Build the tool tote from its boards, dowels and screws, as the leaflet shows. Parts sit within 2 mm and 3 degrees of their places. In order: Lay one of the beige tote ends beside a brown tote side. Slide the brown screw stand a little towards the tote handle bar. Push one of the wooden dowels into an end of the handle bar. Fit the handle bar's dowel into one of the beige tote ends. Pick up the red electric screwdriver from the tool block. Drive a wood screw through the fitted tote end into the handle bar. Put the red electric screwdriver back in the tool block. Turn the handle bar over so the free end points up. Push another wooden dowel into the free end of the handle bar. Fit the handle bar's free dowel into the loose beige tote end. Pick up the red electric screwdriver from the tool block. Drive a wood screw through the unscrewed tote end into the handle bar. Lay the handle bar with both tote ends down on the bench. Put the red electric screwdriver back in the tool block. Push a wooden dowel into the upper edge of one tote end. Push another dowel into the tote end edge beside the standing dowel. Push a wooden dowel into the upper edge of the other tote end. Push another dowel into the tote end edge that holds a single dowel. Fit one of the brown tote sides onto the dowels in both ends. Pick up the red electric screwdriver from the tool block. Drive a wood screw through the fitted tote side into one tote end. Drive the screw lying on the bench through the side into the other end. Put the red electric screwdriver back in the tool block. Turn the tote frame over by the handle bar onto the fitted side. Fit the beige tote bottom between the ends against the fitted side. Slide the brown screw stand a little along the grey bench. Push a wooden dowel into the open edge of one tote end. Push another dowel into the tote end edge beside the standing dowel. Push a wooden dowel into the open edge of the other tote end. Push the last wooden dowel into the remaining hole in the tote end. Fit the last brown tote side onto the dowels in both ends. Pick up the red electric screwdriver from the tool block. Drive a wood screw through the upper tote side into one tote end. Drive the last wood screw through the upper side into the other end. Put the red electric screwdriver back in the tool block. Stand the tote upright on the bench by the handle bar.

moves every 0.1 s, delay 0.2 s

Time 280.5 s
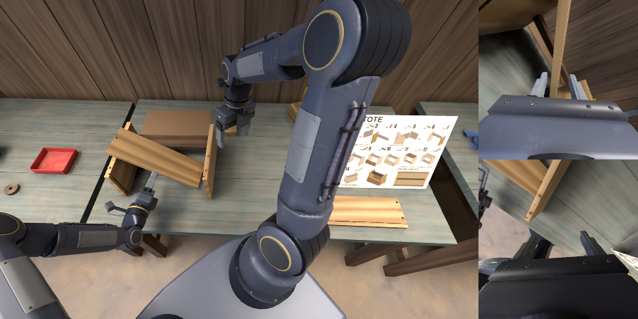C556 R499641357492599488577514562088e536537309 L424683349510510599550413504043e387608270 E462556

L499505514506503501500
L500503515505502501500
L502501516
L503499516501501500500
L503499514
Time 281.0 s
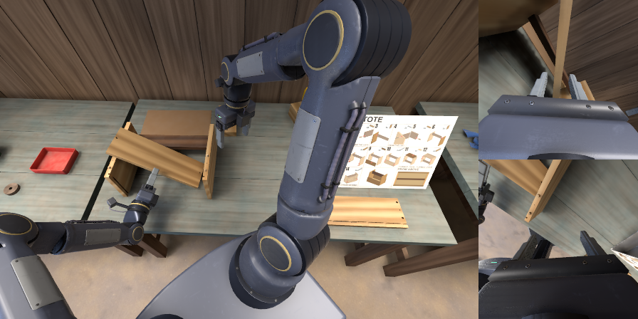C556 R499641357492599488577514562088e537537309 L424685356514502599551414495043e390615272 E462556

L502499512
L501499506
hold
L500499499
L500499499500500500460
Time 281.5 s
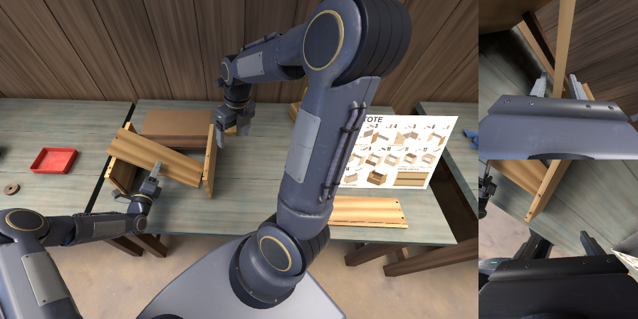C556 R499641357492599488577514562088e536537309 L425685362514502599551414494043e391615274 E462556

L500499499500500500460
L500499499500500500460
L500499499500500500464
hold
hold
hold
